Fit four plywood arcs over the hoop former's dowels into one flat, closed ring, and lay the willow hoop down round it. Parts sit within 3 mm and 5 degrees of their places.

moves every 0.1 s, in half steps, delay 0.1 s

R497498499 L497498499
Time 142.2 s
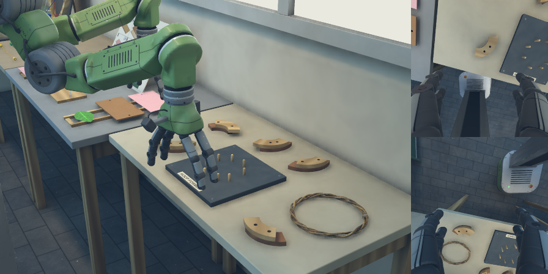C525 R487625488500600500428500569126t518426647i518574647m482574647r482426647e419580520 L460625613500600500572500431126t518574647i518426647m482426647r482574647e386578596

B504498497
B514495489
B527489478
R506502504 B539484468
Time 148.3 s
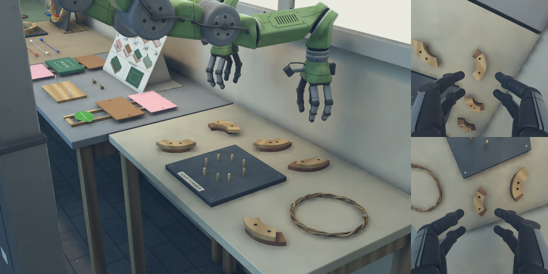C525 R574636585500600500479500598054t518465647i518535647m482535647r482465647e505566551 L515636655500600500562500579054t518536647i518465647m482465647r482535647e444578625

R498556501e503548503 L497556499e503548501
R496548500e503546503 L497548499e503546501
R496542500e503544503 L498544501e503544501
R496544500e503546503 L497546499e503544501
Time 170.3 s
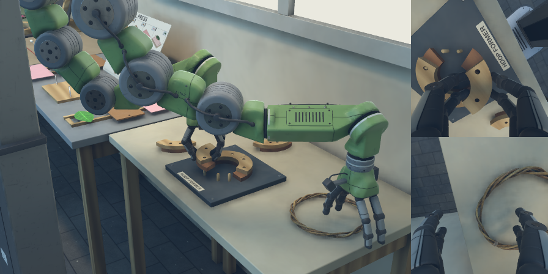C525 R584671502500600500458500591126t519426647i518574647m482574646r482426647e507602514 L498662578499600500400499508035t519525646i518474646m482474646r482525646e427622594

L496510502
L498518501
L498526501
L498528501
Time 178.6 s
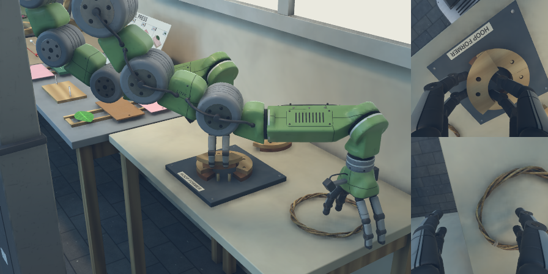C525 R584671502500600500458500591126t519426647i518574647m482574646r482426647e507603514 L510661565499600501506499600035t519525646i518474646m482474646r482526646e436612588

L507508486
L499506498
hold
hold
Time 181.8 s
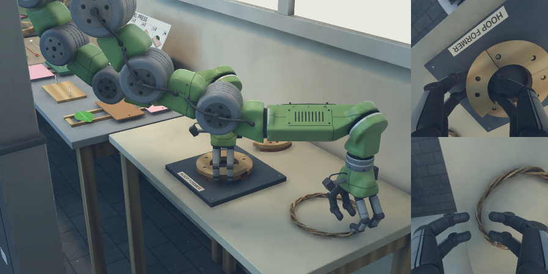C525 R584671503500600500458500591030t518477631i518523631m482523631r482477631e508602514 L512668562499600500507501600035t518525646i518473646m482473646r482525645e439611586

L500494504492500512500
L499494503493500509500
L499496503496500506500
hold
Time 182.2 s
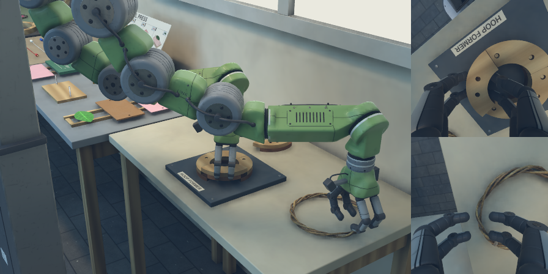C525 R584671503500600500458500591030t518477631i518523631m482523631r482477630e508602514 L512667563493600496507505600035t518525646i518473646m482474646r482525645e442609587

L496498502
hold
hold
L496498500
L496500500
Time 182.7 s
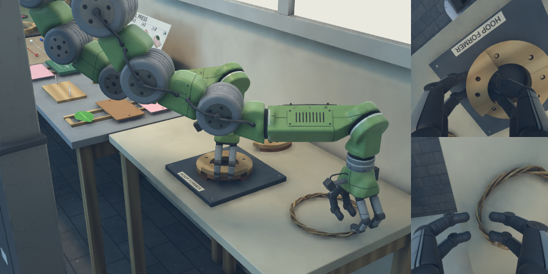C525 R584671503500600500458500591030t518477631i518523631m482523631r482477630e507603514 L512667563492600496507505600035t518525646i518473646m482474646r482525645e442609587

hold
L496502500
L496504500
L496508500
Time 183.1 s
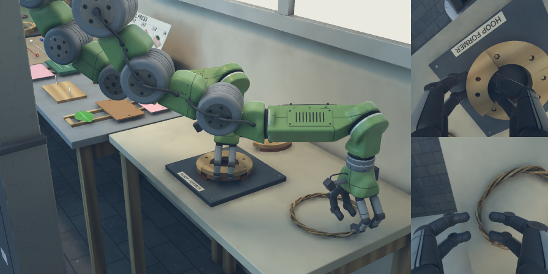C525 R584671503500600500458500591030t518477631i518523631m482523631r482477630e507603514 L512668563492600496507505600035t518525646i518473646m482474646r482525645e442609587

L496510500
L496510500
L496510502
L496508502
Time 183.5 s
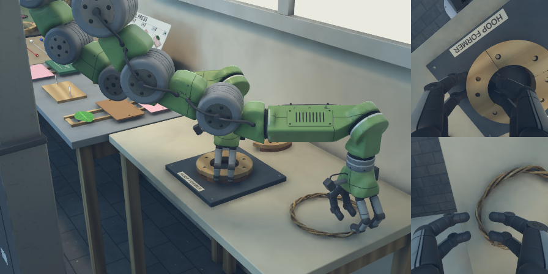C525 R584671503500600500458500591030t518477631i518523631m482523631r482477630e507603514 L512670563492600496507505600035t518525646i518473646m482474646r482525645e442610587

hold
hold
hold
R498504501500506500500
R498514501500510500500
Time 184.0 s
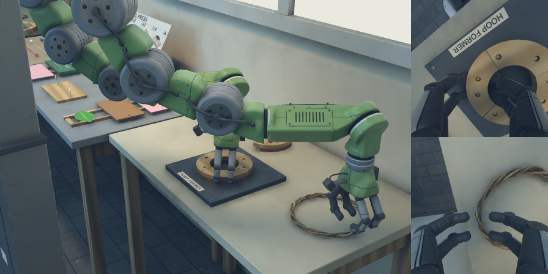C525 R584671503500600500458500591030t518477631i518523631m482523631r482477630e507603514 L512670563493600496507505600035t518525646i518473646m482474646r482525645e442610587

R496530502500508500500
R496540502
R498534501500502500500
R498522501 Li500524491r500476491
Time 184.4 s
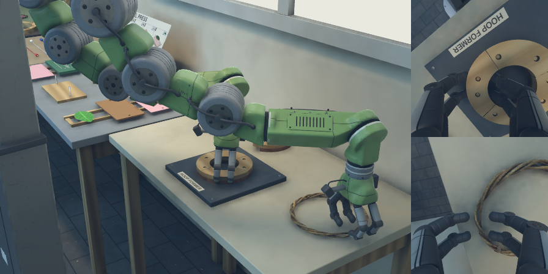C525 R584677503500600500462500593030t518477631i518523631m482523631r482477630e508603514 L512670563493600496507505600035t518525646i518473646m482474646r482525645e442610587

hold
hold
hold
Rt500504500i500497500m500497500r500502500 Lt500488496i500519494m500519494r500482494
Rt500506500i500495500m500495500r500505500 Lt500496499i500507499m500507499r500494499
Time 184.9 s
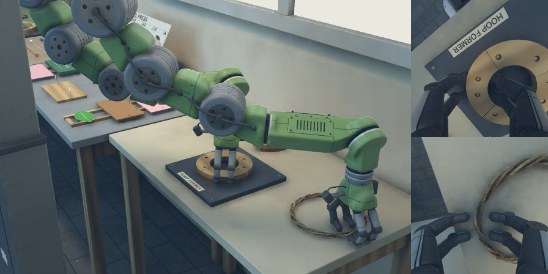C525 R584680503500600500463500593030t518477631i518523630m482523630r482477630e509603514 L512670563493600496507505600035t518525646i518473646m482474646r482525645e442610587

Lt500501500i500499500m500499500r500501500
Ri500495500m500495500r500505500 Lt500501500i500499500m500499500r500501500
Rt500502500i500495500m500495500r500505500 Lt500502500i500498500m500499500r500501500
Ri500495500 Lt500502500i500498500m500498500r500502500
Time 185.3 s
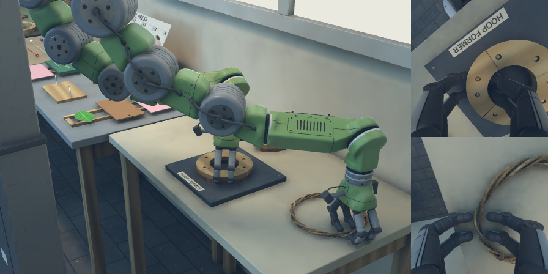C525 R584680503500600500463500593019t518483630i518517630m482517630r482482630e509603514 L512671563492600496507505600039t518527646i518471647m482471646r482527646e442610587

Rt500503500i500495500m500496500r500504500 Lt500506500i500495500m500495500r500506500
R496500500t500503500i500495500m500496500r500504500 Lt500508500i500494500m500492500r500508501
Rt500503500i500496500m500496500r500504500 Lm500495501r500506501
Rt500498500i500496500m500501500r500504500
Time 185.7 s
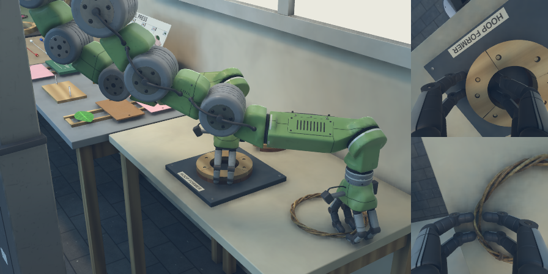C525 R584680503500600500463500593011t518485630i518512630m482513630r482487630e509603514 L512671563492600496507505600049t518532646i518467647m482467646r482532646e442610587

Rt500501499i500497499m500497499r500503499 Lt500501501
Rt500506497i500491495m500490495r500509495 Lr500501500
Rt500511494i500485490m500483490r500515490
Rt500511493i500484489m500483489r500517489
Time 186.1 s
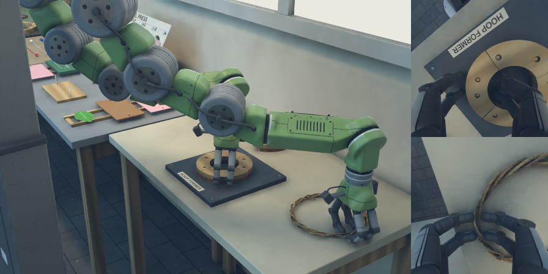C525 R584680503500600500463500593008t518486630i518510630m482512630r482488630e509603514 L512671563492600496507505600055t518536647i518465647m482464647r482535647e442610587

Rt500510494i500485490m500484490r500516490
R498492501m500485491 L497490499
R498484501 L497480499
R498462501 L498462501
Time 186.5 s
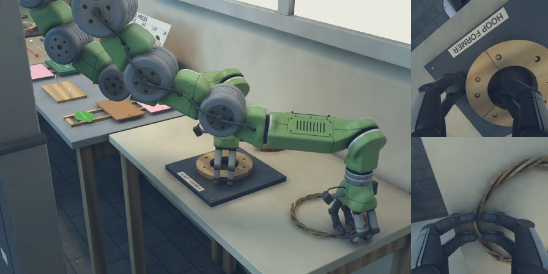C525 R584680503500600500463500593006t519487629i518509629m482511629r482489629e509603514 L512670563492600496507505600055t518536647i518465647m482464647r482535647e442610587

R496442502 L495450504
R498422501 L494452511
R496418502 L488470522
R496426502 L477486555
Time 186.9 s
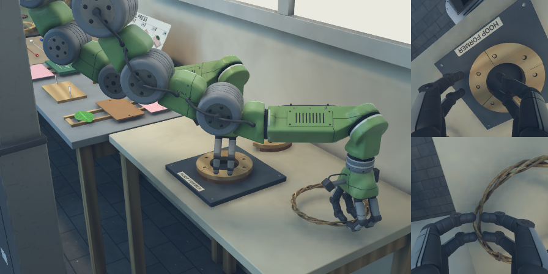C525 R584670503500600500463500593006t519487629i518509629m482511629r482489629e507602514 L511662563493600495507505600055t518536647i518465647m482464647r482535647e442608587

R490446508500498500500 L465494588
R478468526500490500500 L455500616
R461486546500484500500 L448500632
R444496569501476502500 L447500639
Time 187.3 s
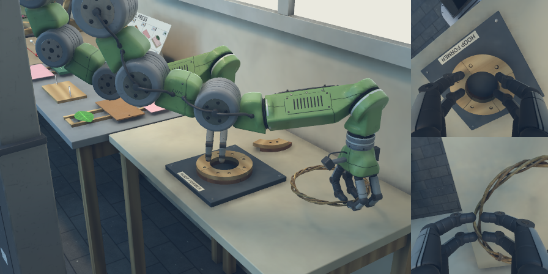C525 R583658505501600500460501592006t519487629i518509629m482511629r482489629e505600515 L505660579493600495507505600055t518536647i518465647m482464647r482535647e435612595

R433496584501472502500 L445500639501502502500
R427498591501470502500 L446500637
R426500593501468502500 L448500636
R426500593503468501500 L453500621
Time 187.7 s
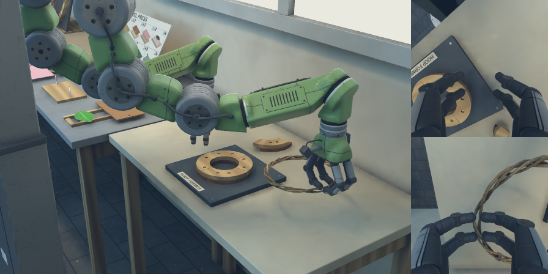C525 R570658521501600499444501583006t519487629i518509629m482511629r482489629e493606522 L495660607492600495507506600055t518536647i518465647m482464647r482535647e424614605

R426500593503468501500 L460500603
R428500593501468502500 L474500567
R428500593501468502500 L486500534
R426500593501468502500 L495500513
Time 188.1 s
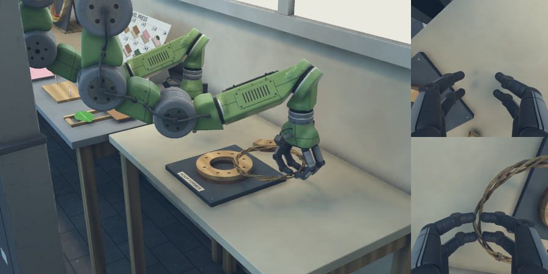C525 R553658542501600500425501566006t519487629i518509629m482511629r482489629e477611529 L487660628492600495507506600055t518536647i518465647m482464647r482535647e419614611

R426500593501468502500
R429500590501468502500
R435500583503470501500
R449504564503478501500
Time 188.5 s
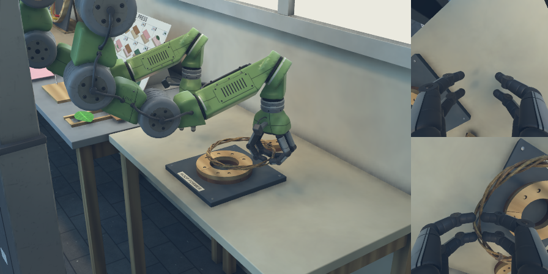C525 R541658558501600499413501550006t519487629i518509629m482511629r482489629e470611531 L486660629492600495507505600055t518536647i518465647m482464647r482535647e419614611

R464504545503486501500
R481504523501492502500
R493502509
R498502501
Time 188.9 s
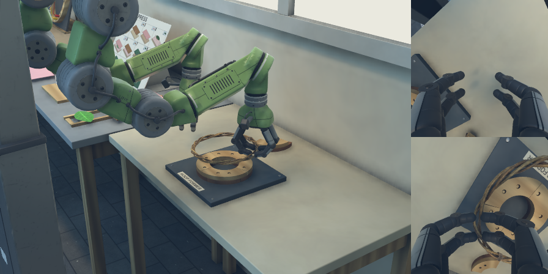C525 R533659568500600500408500539006t519487629i518509629m482511629r482489629e466612532 L486660629492600495507505600055t518536647i518465647m482464647r482535647e419614611

hold
hold
hold
R496498502499500498500
R497500503498500494500
